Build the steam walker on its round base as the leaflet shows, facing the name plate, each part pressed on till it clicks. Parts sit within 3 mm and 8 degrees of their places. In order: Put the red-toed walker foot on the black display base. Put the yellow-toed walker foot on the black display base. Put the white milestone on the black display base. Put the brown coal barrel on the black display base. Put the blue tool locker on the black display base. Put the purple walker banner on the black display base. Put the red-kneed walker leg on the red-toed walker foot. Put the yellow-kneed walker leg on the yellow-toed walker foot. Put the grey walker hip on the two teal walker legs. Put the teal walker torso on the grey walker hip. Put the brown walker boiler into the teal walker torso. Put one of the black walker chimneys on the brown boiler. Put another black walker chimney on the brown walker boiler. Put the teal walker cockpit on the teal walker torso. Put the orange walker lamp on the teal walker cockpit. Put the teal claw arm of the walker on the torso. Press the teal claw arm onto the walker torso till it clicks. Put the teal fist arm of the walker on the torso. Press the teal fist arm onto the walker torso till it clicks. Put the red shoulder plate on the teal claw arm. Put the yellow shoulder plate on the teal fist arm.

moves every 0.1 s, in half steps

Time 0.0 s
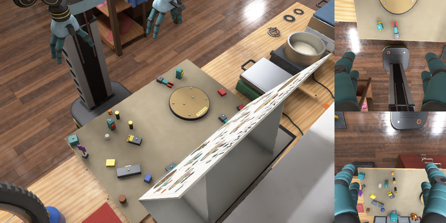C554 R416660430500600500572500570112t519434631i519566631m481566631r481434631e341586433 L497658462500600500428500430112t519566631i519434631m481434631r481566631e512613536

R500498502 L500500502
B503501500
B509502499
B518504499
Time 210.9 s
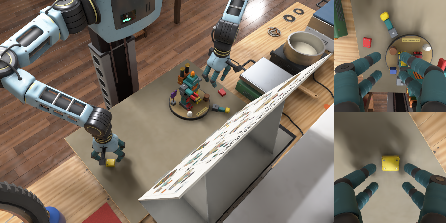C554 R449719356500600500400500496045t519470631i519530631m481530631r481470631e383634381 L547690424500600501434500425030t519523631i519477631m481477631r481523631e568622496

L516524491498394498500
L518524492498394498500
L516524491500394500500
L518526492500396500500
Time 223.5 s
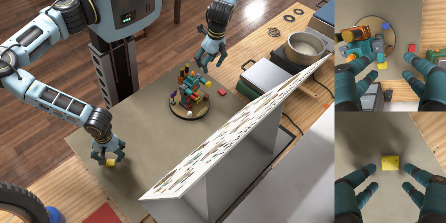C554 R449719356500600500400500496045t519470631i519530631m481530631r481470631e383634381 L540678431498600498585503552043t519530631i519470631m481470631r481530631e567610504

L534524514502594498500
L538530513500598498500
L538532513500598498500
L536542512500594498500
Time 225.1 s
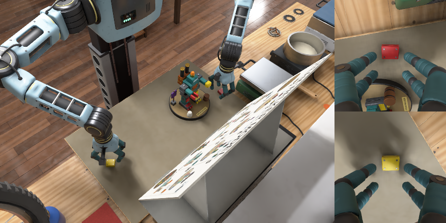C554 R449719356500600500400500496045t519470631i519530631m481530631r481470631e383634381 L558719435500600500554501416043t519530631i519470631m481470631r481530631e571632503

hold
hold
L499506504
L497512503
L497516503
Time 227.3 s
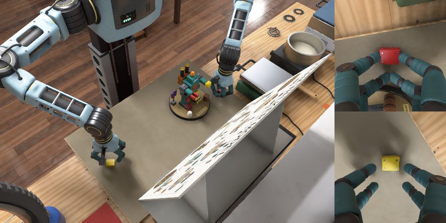C554 R449719356500600500400500496045t519470631i519530631m481530631r481470631e383634381 L558723435500600500554500416025t519520630i519478631m481495625r481505625e571634503

L496426501498498500500m500522486e502460511
L490392500
L481364494500496500500
L472350489
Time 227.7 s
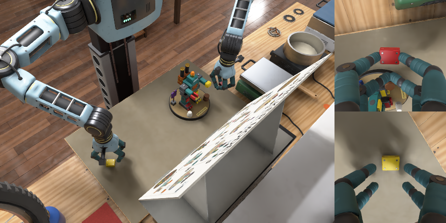C554 R449719356500600500400500496045t519470631i519530631m481530631r481470631e383634381 L556708434500600499555499416025t519520630i519478631m481495625r481505625e572627505

L466344486502496500500
L461344483502496500500
L446352475502492500500
L427366467502490500500e471438456
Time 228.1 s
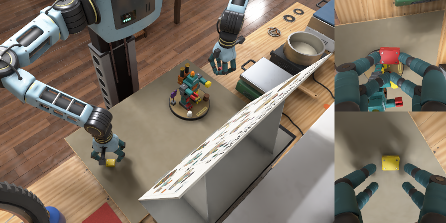C554 R449719356500600500400500496045t519470631i519530631m481530631r481470631e383634381 L550683431500600499557499418025t519519630i519478631m481495625r481505625e570617505

L407384456500488500500e463440438
L393402449500486500500e453444426
L376432441500484502500
L369466437500482502500
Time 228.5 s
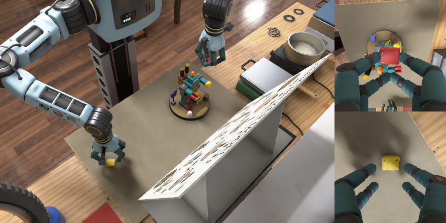C554 R449719356500600500400500496045t519470631i519530631m481530631r481470631e383634381 L534666423501600500564499423025t519519630i519478631m481495625r481505625e563607494

L369498437500482502500
L382526442500484502500
L418568463
L457600482
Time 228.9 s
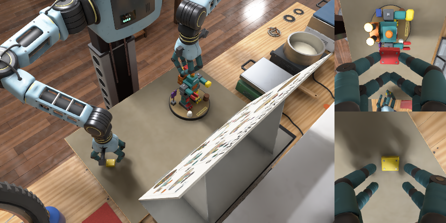C554 R449720356500600500400500496045t519470631i519530631m481530631r481470631e383634381 L514669413501600501570500429025t519519630i519478631m481495625r481505625e553607479

L486602497498498502500
L499580504
L501546504
hold
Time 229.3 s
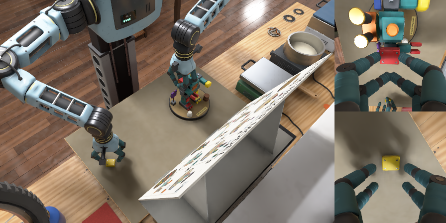C554 R449719356500600500400500496045t519470631i519530631m481530631r481470631e383634381 L513683412500600500571500430025t519519630i519478631m481495625r481505625e553613476

hold
hold
hold
hold
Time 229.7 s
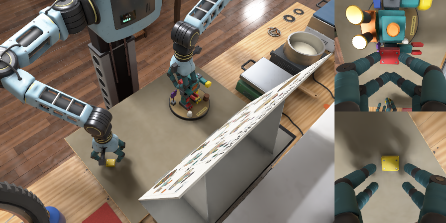C554 R449719356500600500400500496045t519470631i519530631m481530631r481470631e383634381 L512684412500600500571500430025t519519630i519478631m481495625r481505625e553613476

hold
L502506502502500502500
L503512503505500505500
L503514503
L502512502
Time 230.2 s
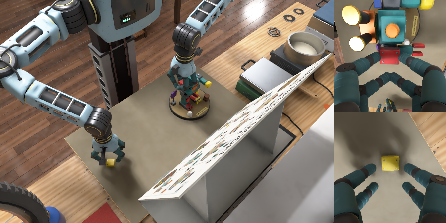C554 R449719356500600500400500496045t519470631i519530631m481530631r481470631e383634381 L513685412498600502571503429025t519519630i519478631m481495625r481505625e553614475

L502510502
L499510504
L499512504
L499514504
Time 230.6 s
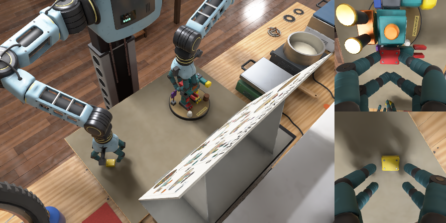C554 R449719356500600500400500496045t519470631i519530631m481530631r481470631e383634381 L513687412498600502571503430025t519519630i519478631m481495625r481505625e553615475

L502514502
L502516502
L501520504t500475489i500542475r500478486
L501522504
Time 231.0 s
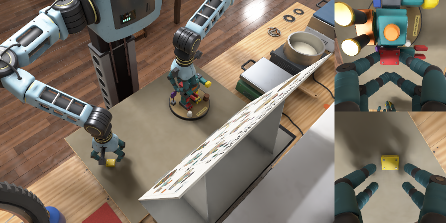C554 R449719356500600500400500496045t519470631i519530631m481530631r481470631e383634381 L513688412498600502571503430025t519519630i519478631m481495625r481505625e553616475

L502524502
Lt500474488i500541476
hold
hold
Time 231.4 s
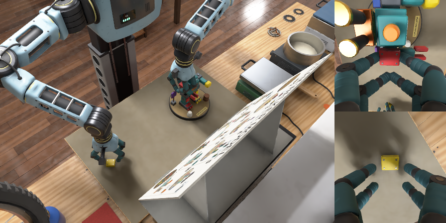C554 R449719356500600500400500496045t519470631i519530631m481530631r481470631e383634381 L513689412499600502571503430025t519519629i519478631m481495626r481505626e553616474

L501512504
L501506504
L501500504
L501496504
L499496504
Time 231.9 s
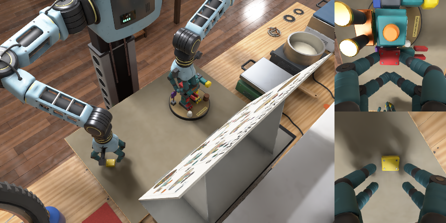C554 R449720356500600500400500496045t519470631i519530631m481530631r481470631e383634381 L513688412498600503571503430025t519519629i519478631m481495626r481505626e553616474

hold
hold
R500504502 L499498504t500480492i500533484m500517490r500483490
R500510502 L499496504t500493498i500512496m500506497r500494497
